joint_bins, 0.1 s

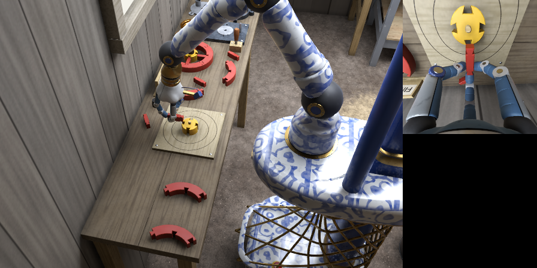R joints 15 30 13 108 -7 37 -59, 523 -27 71, 9 4 -100, 49 87 8, 12, tips 0 -15 146, 12 8 147, -11 6 145. Torso joints 524. Base. Camera 173 880 1047, 17 -65 -74, -97 -24 -2

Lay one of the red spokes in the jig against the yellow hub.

129 128 128 128 128 127 127 0 128 128 128 128 128 128 128 128 128 128 128 128 128
